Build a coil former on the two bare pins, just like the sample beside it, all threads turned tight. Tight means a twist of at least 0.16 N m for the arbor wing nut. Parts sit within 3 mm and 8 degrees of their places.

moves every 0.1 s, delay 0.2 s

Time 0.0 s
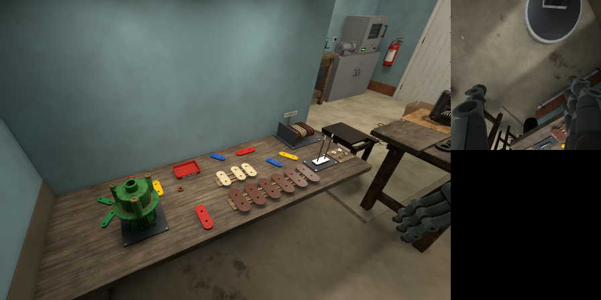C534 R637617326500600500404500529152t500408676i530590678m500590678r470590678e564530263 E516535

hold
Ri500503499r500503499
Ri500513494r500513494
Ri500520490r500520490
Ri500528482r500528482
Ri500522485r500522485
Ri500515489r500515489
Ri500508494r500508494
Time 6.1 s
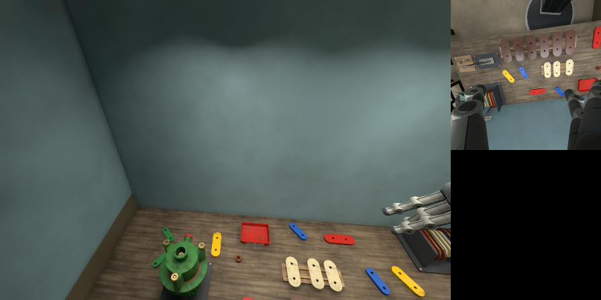C534 R637617326500600500404500529152t500407676i530624658m500590678r470624658e564530262 E516535

B500500500
E488506
E461520
E428538
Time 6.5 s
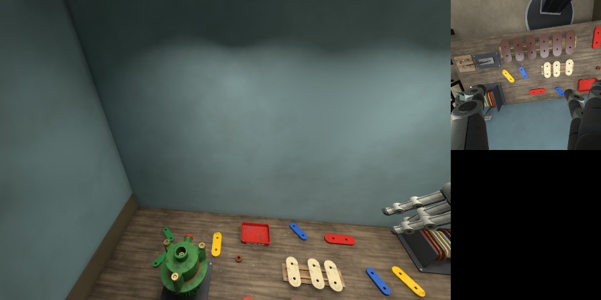C534 R637617327500600500404500529152t500407676i530624658m500590678r470624658e564530263 E516535

E400552
E387559
E392556
E416544
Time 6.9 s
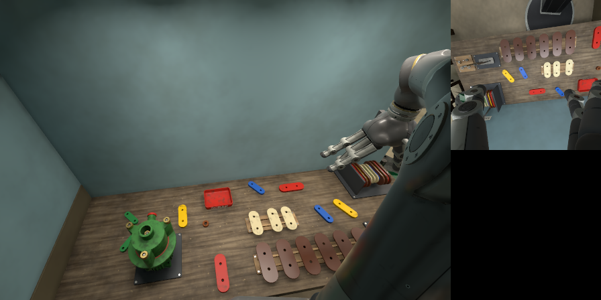C542 R608614360500600500400500504152t500407676i530624658m500590678r470624658e553528279 E501542

hold
hold
hold
hold
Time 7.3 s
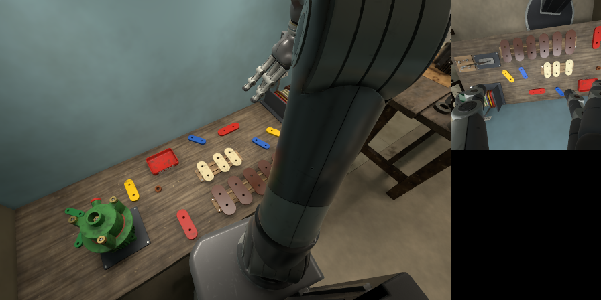C554 R547610396500600500407500464152t500407676i530624658m500590678r470624658e529523300 E478554

hold
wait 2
R495511493500506500500t500501501m500498501
R490524486500512500500t500505502i500499500m500492503r500499500
R485534479500517500500t500503501i500501499m500496501r500501499
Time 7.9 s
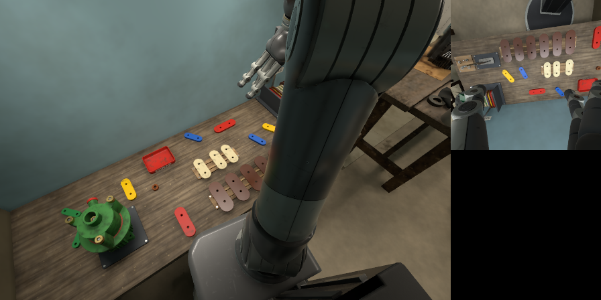C555 R545610396500600500407500462152t500407676i530624658m500590678r470624658e528523301 E477555

R482542474500522500500t500507502i500498501m500490503r500498501
R479548471500524500500t500510503i500497503m500484504r500497503
R479549470500525501500t500497498i500505496m500505498r500505496
R479549469500525501500i500505496r500505496
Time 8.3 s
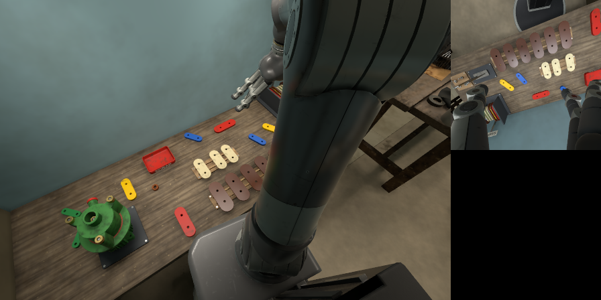C555 R538625388500600500401500488149t500411678i530621661m500584680r470621661e526522296 E477555

R479548469500525500500t500493497i500506495r500506495
R479548470500525500500
R479549470501525501500
R479549470501525501500
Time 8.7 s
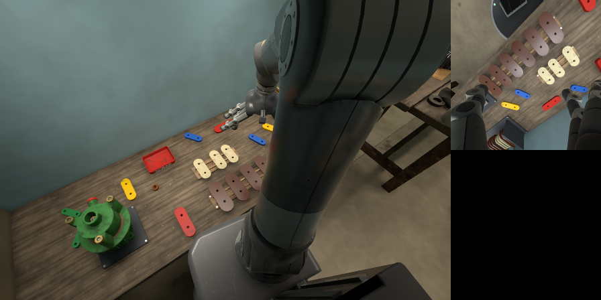C555 R529647374500600500404500526152t500410676i530624658m500587679r470624658e524522294 E477555

R479548470500525500500
R480545473500523500500
R483541475500521501500
R486533479501518501500
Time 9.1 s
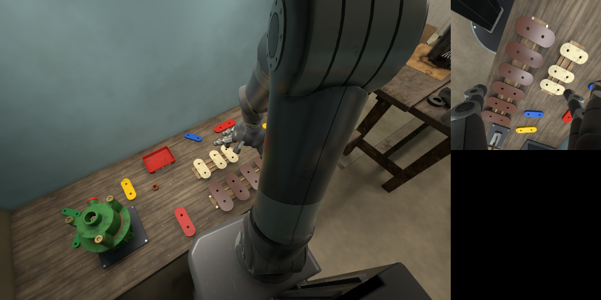C555 R519669361500600500421500561152t500409676i530624657m500589678r470624657e522523300 E477555

R489526483501514500500
R492518488500509500500
R495512493500506501500
R498506496
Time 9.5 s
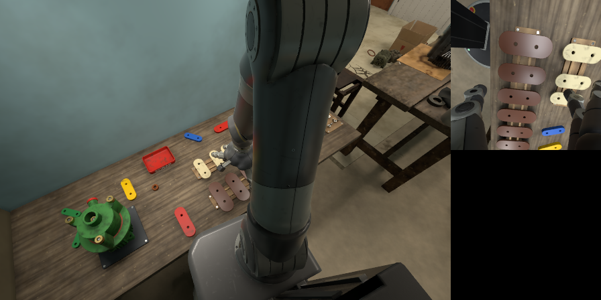C555 R512685352500600501441499581152t500409676i530624657m500589678r470624657e518526309 E477555

hold
R500500500500500500500
hold
hold
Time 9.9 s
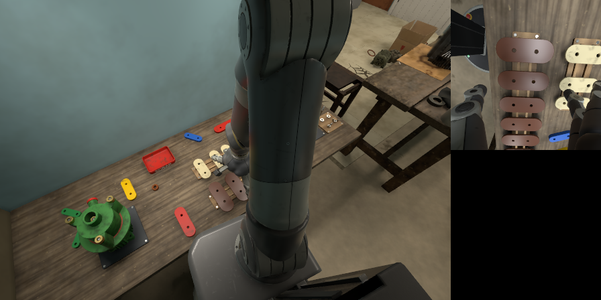C555 R511688350499600501446499584152t500409676i530624657m500589678r470624657e517527312 E477555

hold
R500508500t500499500
R502517499
R503522499
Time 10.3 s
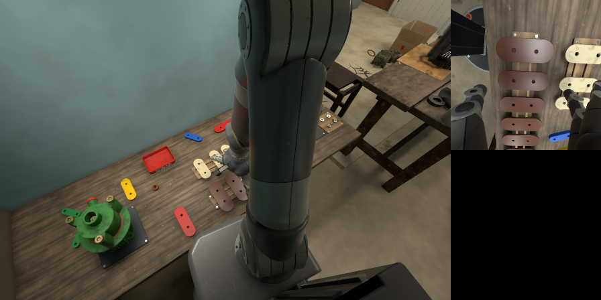C555 R511688350499600501446499584152t500409676i530624657m500589678r470624657e517527312 E477555

R503524499
R502523499
R501519500
R500514500
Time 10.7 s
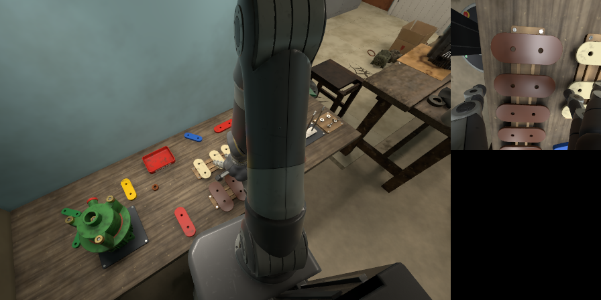C555 R512699349499600501446499584152t500408676i530625657m500589678r470625657e516533323 E477555

R500511500
R500506500
hold
hold
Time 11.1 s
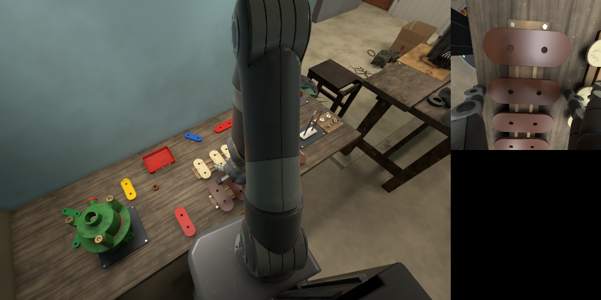C555 R512704349499600501446499584152t500408676i530625657m500589678r470625657e515538331 E477555

Rt500505500m500496500
hold
Rt500505500m500496500
Rt500504500m500496500
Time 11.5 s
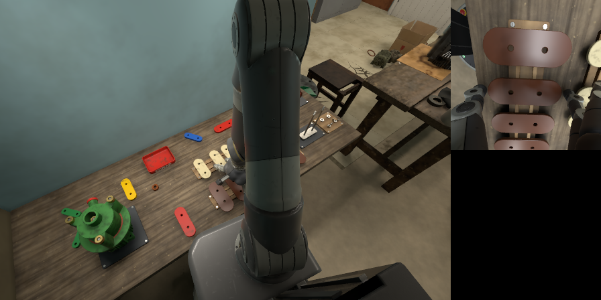C555 R512705349499600501446499584152t500409676i530625657m500588678r470625657e515538332 E477555

Rt500504500m500496500
Rt500504500m500496500
Rt500499500m500499500
Rt500502501i500499501m500494502r500499501
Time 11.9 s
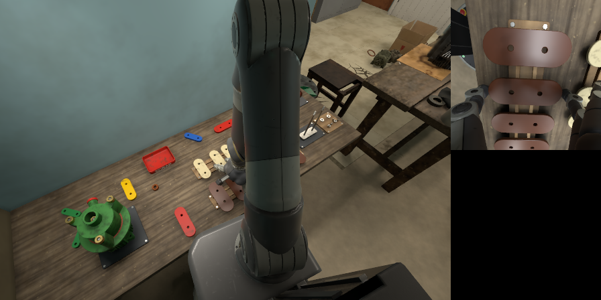C555 R512705349499600501446499584144t500415676i530625657m500582678r470625657e515538332 E477555

Rt500506502i500495504m500488503r500495504
Rt500510503i500492507m500486503r500492507
R500498500i500492506r500492506
R500490500500501500500t500511503i500492506m500487503r500492506
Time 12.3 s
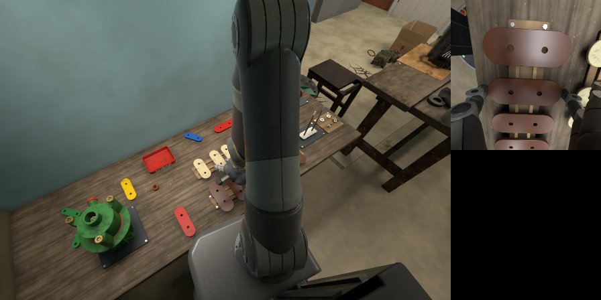C555 R512705349499600501446499584142t500415676i530622660m500580679r470622660e515538332 E477555

R502480501i500492506r500492506
R510470506500504500500t500510502i500492505r500492505
R519462512500509500500i500492505m500486502r500492505
R529459519500513500500i500492505m500485503r500492505
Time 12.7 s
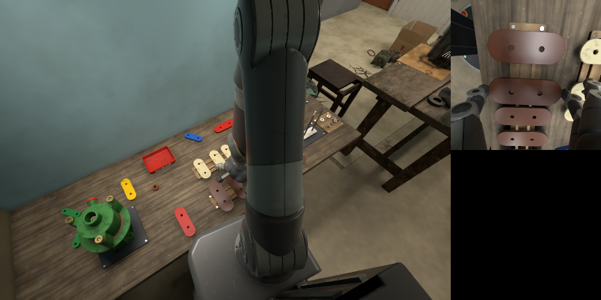C555 R513699350499600501447499585141t500416677i530613667m500580679r470613667e516535327 E477555

R535460523500515500500i500492505r500492505
R537460525499517500500i500492504r500492504
R537460526499517500500
R537460525500516499500
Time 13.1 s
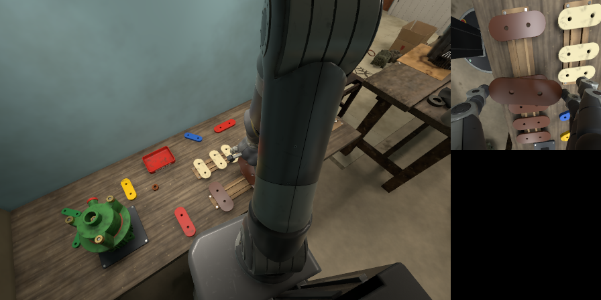C555 R526680358499600502466498594141t500417676i530603673m500581679r470603673e522526310 E477555

R538460525500517499500i500496502r500496502
R539463526500518500500
R541467528500518500500
R544474530500519499500
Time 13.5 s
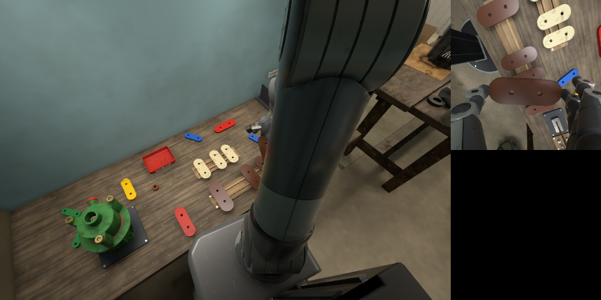C555 R543662369499600502492498600141t500416676i530597675m500580679r470597675e526523301 E477555

R546482532500521499500
R549492533500522500500
R550500533500522500500
R550504533500522499500
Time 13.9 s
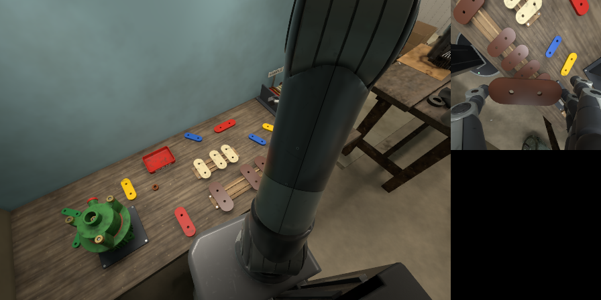C555 R564652383500600501523499597141t500416676i530595677m500580679r470595677e529525307 E477555

R550505533500522499500
R550506533501523499500
R549506533501522499500
R545506530501520499500
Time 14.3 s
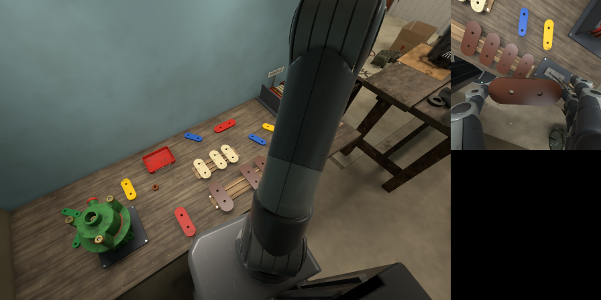C555 R586654397500600500555500583141t500416676i530595677m500580679r470595677e536534324 E477555

R539505526501518499500
R532504522501514499500
R526503518501511499500
R518503512501508500500
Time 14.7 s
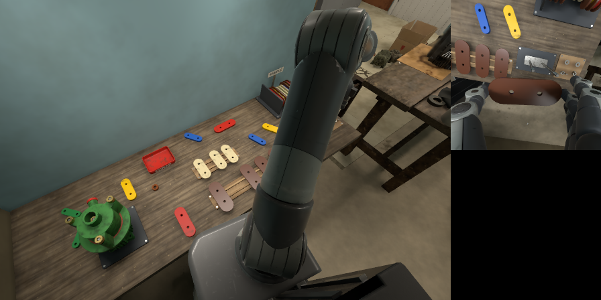C555 R606656409501600500578500563141t500416676i530595677m500580679r470595677e545547339 E477555

R512502507501506500500
R506500504
R501499502501500499500
hold
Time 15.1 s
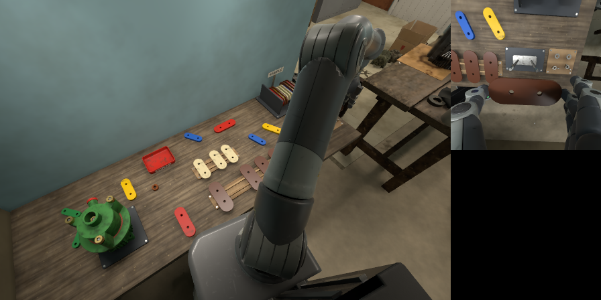C555 R613657414500600500584500554141t500416676i530595677m500580679r470595677e550555345 E477555

hold
hold
hold
hold
R494502505
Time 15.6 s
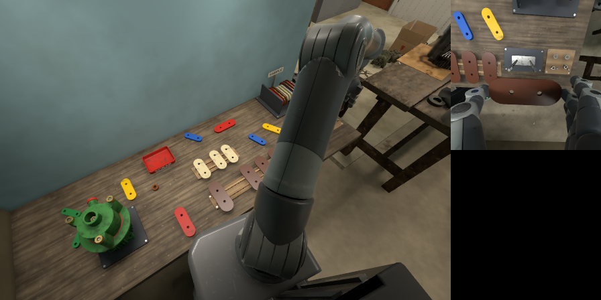C555 R613657414501600501584499554141t500416676i530595677m500580679r470595677e550555345 E477555

R488504511
R484505515
R485505514
R491507509
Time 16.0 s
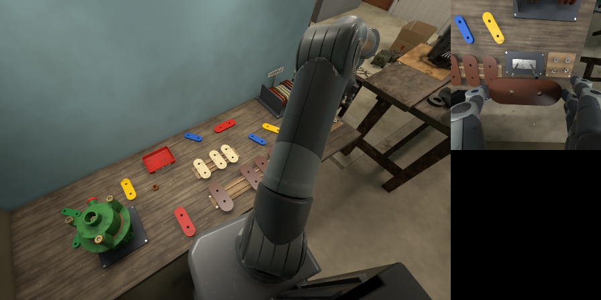C555 R610658418501600501584499554141t500416676i530595677m500580679r470595677e549556346 E477555

R496508504
R499508501
R500506500
R500503499
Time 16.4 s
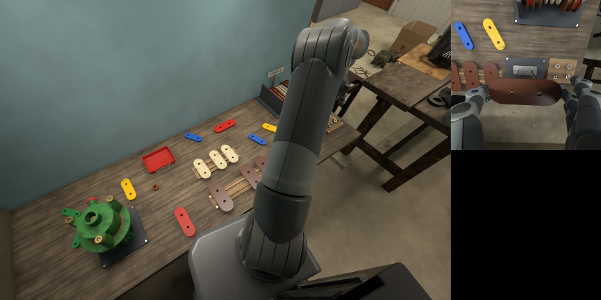C555 R606661421501600501584499554141t500416676i530595677m500580679r470595677e547558348 E477555

hold
hold
R500500500
hold
hold
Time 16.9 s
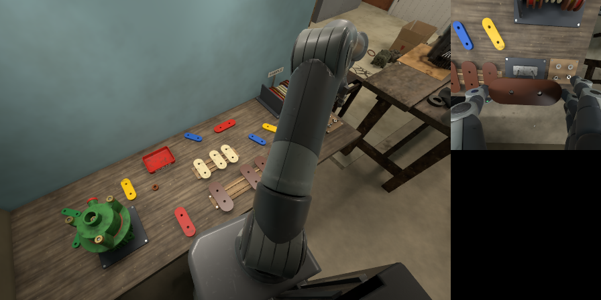C555 R606663421501600501584499554141t500416676i530595677m500580679r470595677e547559349 E477555

hold
R500509500501500501500
R500519500502500502500
R501521499505500504500
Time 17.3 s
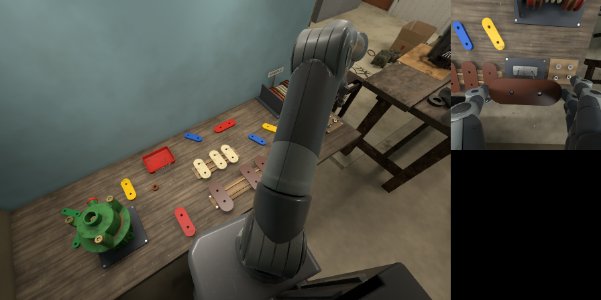C555 R606663421501600501584498554141t500416676i530595677m500580679r470595677e548559349 E477555

R501516499509500505500
R501513497510500506500
R501513498510500506500
R501514498510500506500
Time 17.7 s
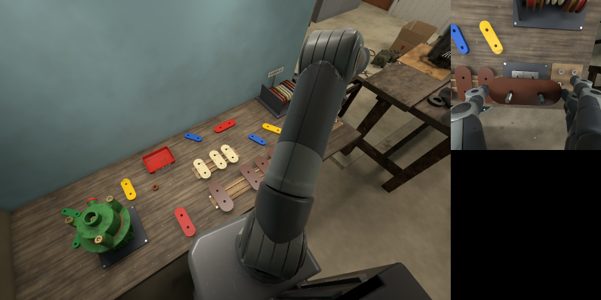C555 R606672421495599510584499554141t500416676i530595677m500580679r470595677e552559348 E477555

R501513498510500506500
R501512498509500507500
R501514498509500507500
R502516498510500506500
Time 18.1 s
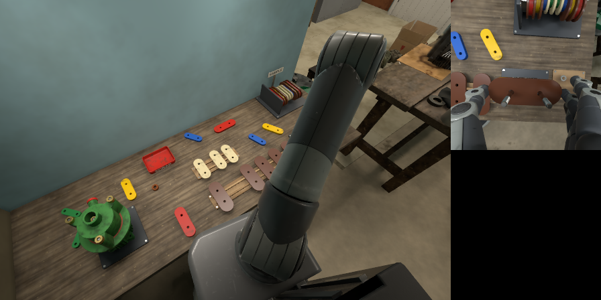C555 R607678421486596525584498554141t500416676i530595677m500580679r470595677e559558343 E477555

R501517498510500506500
R500524498507500503500
R500531499504500500500
R499533499503500499500
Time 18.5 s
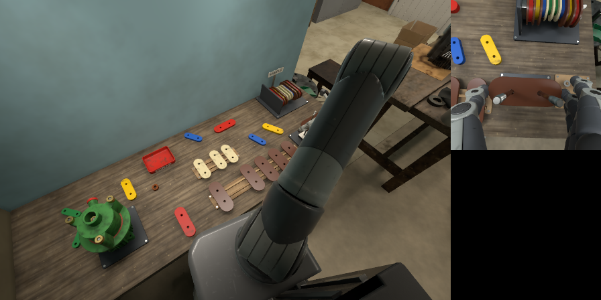C555 R607685421478590537584498554141t500416676i530595677m500580679r470595677e570560339 E477555

R500530499502500499500
R500523499501500499500
R500515500
R500507499
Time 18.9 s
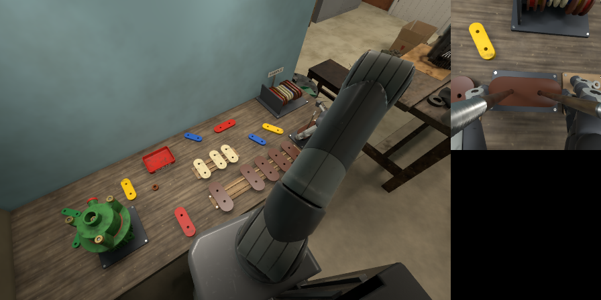C555 R607699420479589541584496554140t500416676i530595677m500580679r470595677e576567339 E477555

hold
hold
hold
R500500500t500505501m500493501
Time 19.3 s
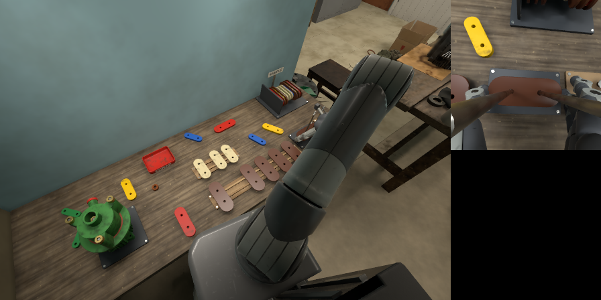C555 R607702420479589541584495554140t500416676i530595677m500580679r470595677e577569340 E477555

Rt500499500m500500501
R500497500t500498500m500502500
R500493500t500497500m500502500
R500487500t500496500m500503500
